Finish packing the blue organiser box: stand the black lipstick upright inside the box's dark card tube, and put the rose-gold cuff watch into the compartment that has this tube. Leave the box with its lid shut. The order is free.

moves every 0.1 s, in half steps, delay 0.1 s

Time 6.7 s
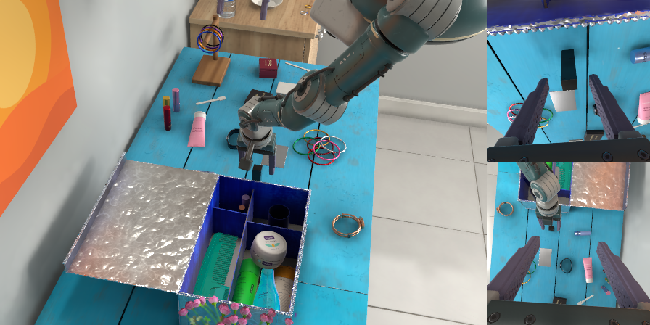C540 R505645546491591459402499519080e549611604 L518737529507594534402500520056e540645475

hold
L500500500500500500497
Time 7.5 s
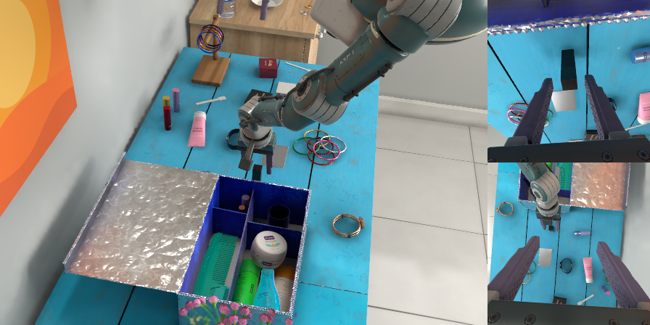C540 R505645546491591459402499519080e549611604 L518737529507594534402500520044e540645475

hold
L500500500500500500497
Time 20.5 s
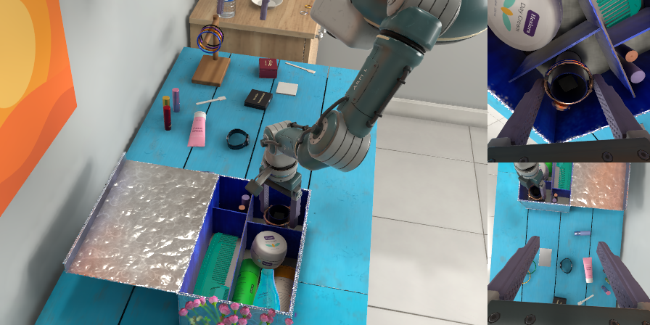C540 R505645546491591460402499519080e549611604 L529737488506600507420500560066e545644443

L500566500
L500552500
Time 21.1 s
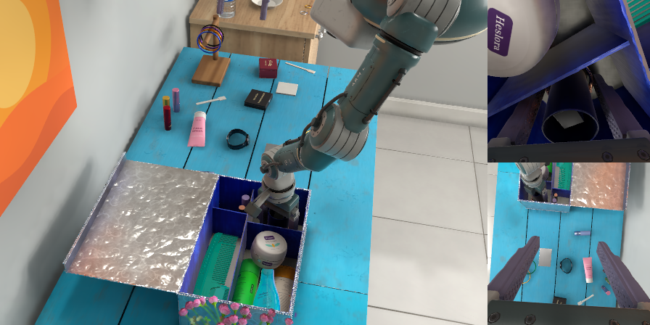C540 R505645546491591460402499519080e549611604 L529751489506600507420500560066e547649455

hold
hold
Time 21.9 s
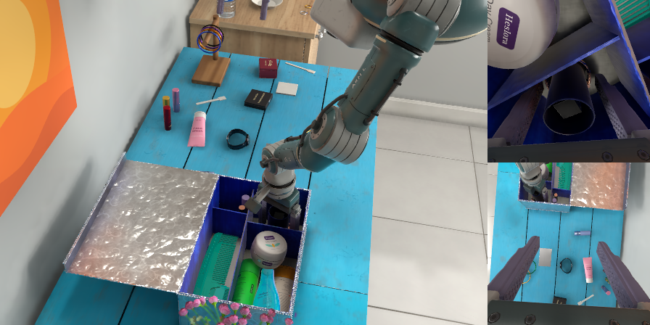C540 R505645546491591459402499519080e549611604 L529746489506600507420500560072e546647450

L500384500
L500386500
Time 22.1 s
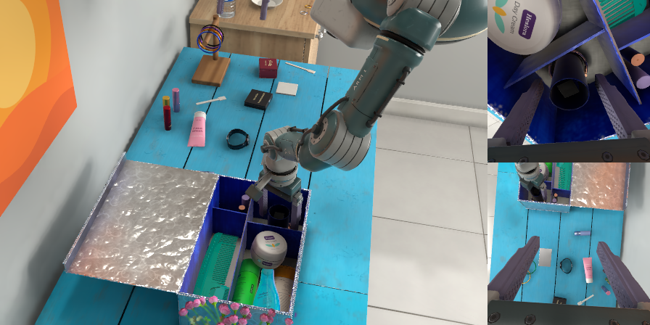C540 R505645546491591459402499519080e549611604 L529736489505600507420500560072e545644443

L500406500
L500432500498500499497
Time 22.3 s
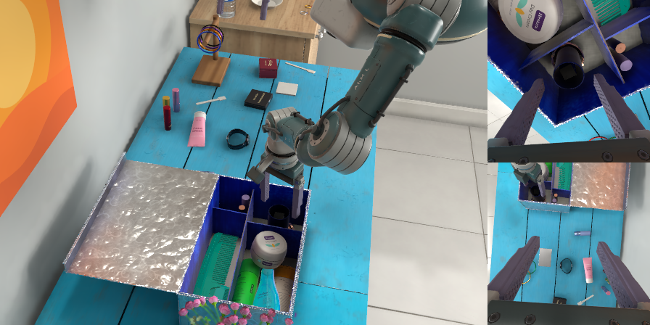C540 R505645546491591459402499519080e549611604 L529725489505600507420499560069e544640437

L500464500
L500486500501500498497
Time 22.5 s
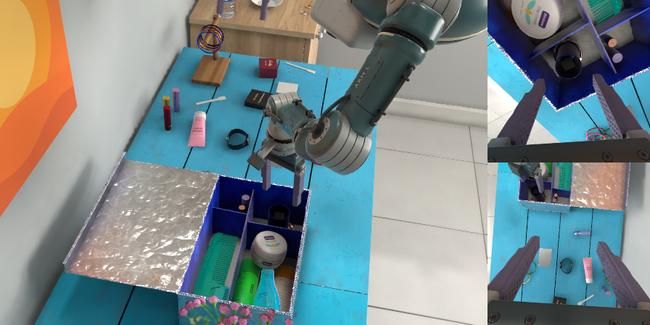C540 R505645546491591459402499519080e549611604 L529717488505600507420500560066e543638435

hold
L501500498500500500497
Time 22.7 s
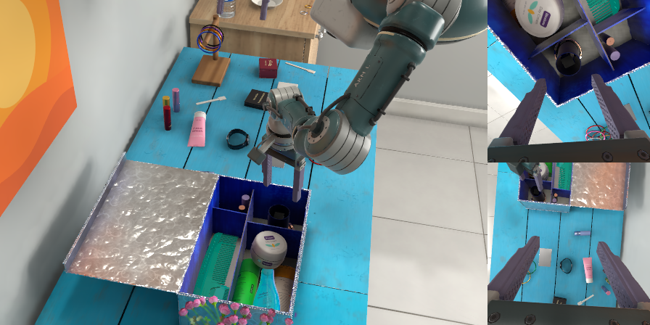C540 R505645546491591459402499519080e549611604 L529716489505600507420500560063e542638434

hold
L502500501500500500497
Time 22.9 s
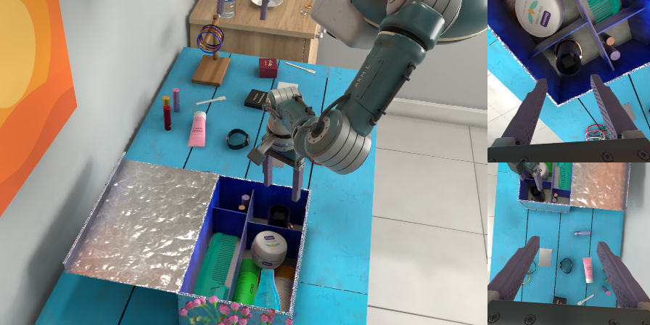C540 R505645546491591459402499519080e549611604 L529716488505600507420500560060e542637434

hold
L500500500500500500497
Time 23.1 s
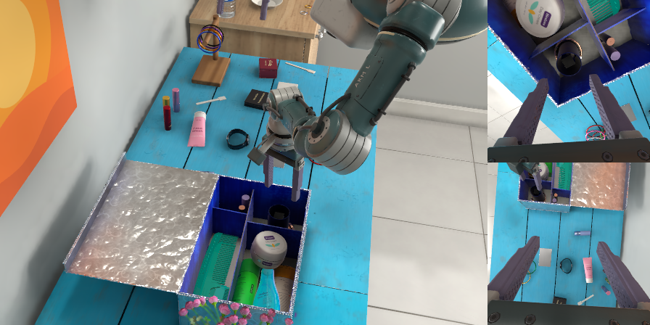C540 R505645546491591459402499519080e549611604 L529716488505600507420500560057e542637434

L497500501
L484500500499498502497
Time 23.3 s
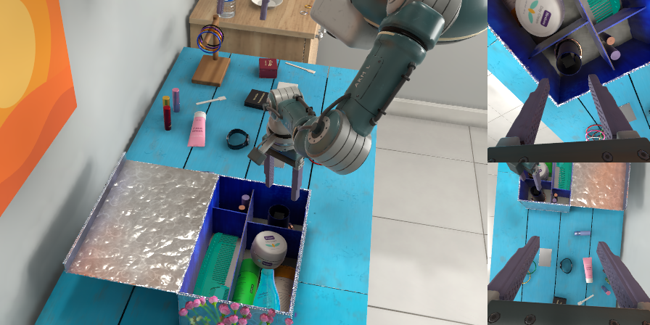C540 R505645546491591459402499519080e549611604 L529716488505600507420500560054e542638434

L455496502498496508500
L414488501498494515497
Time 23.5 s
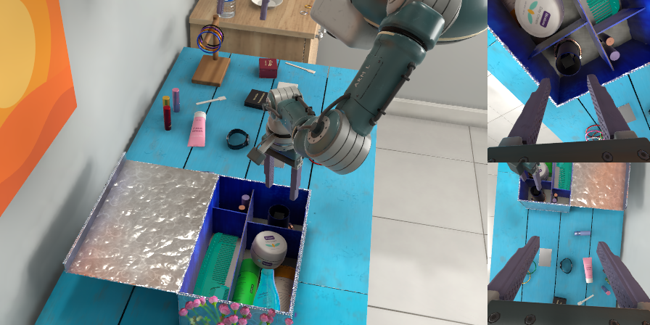C540 R505645546491591459402499519080e549611604 L528716489505600507419500559051e542638435

L375476504499492522500
L341460503500488528497
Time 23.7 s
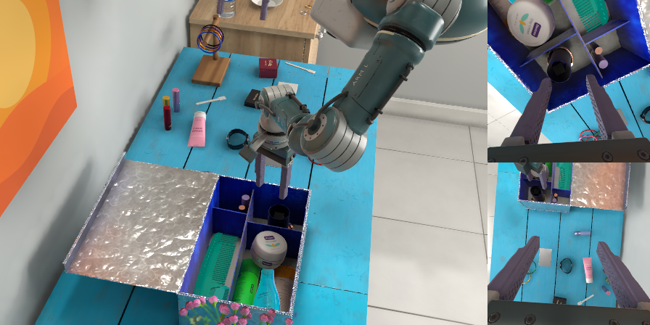C540 R505645546491591459402499519080e549611604 L521715489500600506418496558048e540637436

L316440498498484531500e458482533
L304420491499480534497e455478539
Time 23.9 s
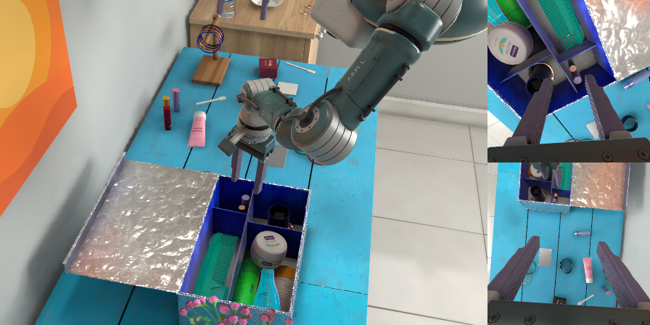C540 R505645546491591459402499519080e549611604 L506711489491599506417489555045e536635438

L306402488502478533500e452472544
L310384485505476531497e449462544
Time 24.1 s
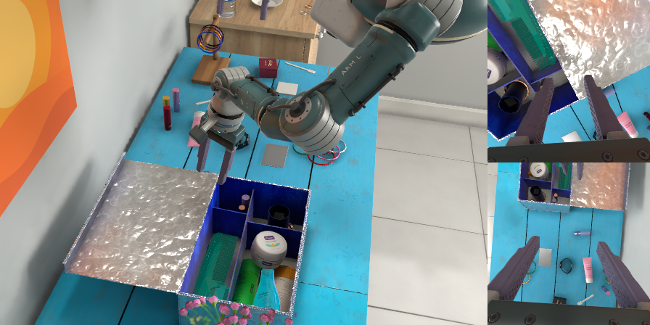C540 R505645546491591460402499519080e549611604 L487704488480598504415481549042e532633442

L330376483508476526500e450456547
L354374481511476520497e452450546
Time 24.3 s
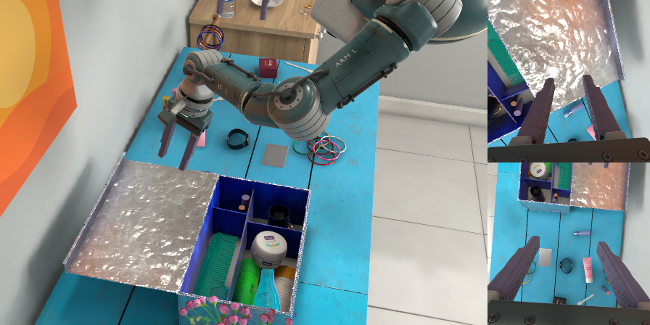C540 R505645546491591459402499519080e549611604 L468693487470595504414471542039e526630447

L380378484514480515500e458446545
L408388491517482510500e464446542
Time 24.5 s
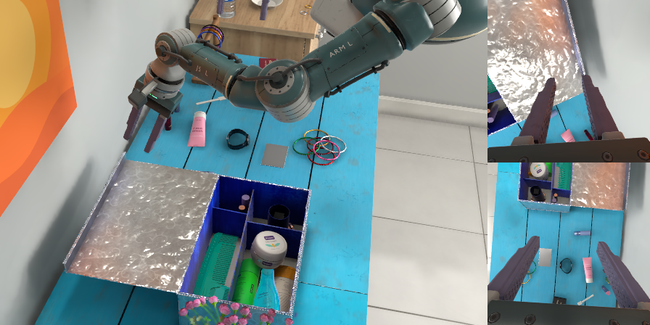C540 R505645546491591459402499519080e549611604 L453680485463593505413464534036e521625452

L431404500518488506500e472448541
L453420505517492503500
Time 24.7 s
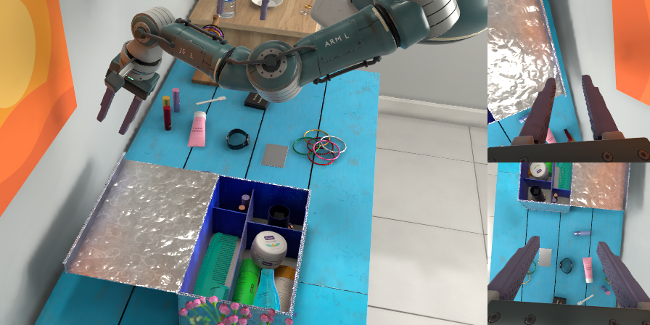C540 R505645546491591459402499519080e549611604 L443669483460591508413459526036e518619456

L468436512515496502500
L480450514513496501500
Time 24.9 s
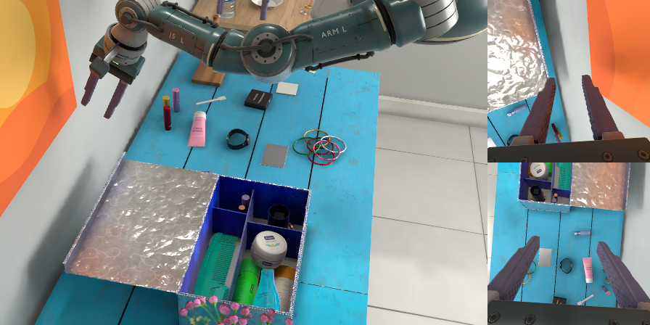C540 R505645546491591460402499519080e549611604 L438661484459590512412457521036e515614460

L488466514510498499500
L494478510508500498500
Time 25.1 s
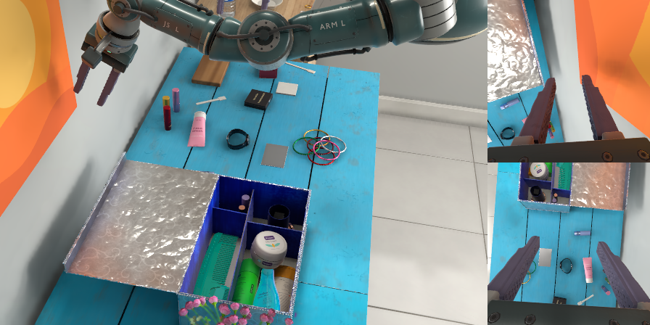C540 R505645546491591459402499519080e549611604 L436655485458590516412456518036e514610461

hold
hold
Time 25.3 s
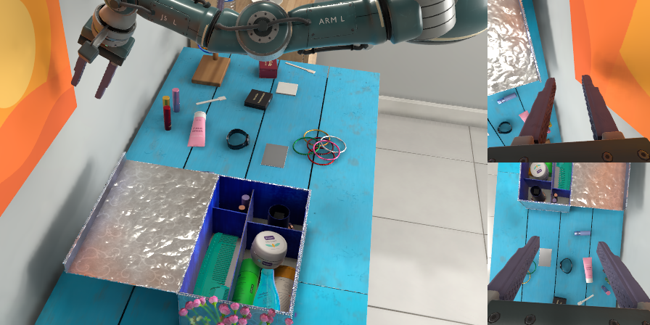C540 R505645546491591459402499519080e549611604 L435653486459589519412456516036e513607463

hold
R500502500
